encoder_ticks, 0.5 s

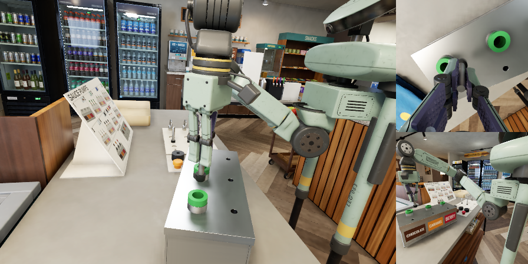R joints 11 119 -72 88 120 -107 118, 586 311 221, 0 -1 -100, -52 -85 1, 8. Torso joints 605. Base. Camera 607 688 397, -2 -94 -34, -100 -1 8
2169,3404,1228,3053,3410,829,3391,8,605,0,0,2048

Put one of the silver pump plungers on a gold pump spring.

2104,3406,1195,3001,3392,839,3390,0,605,0,0,2048
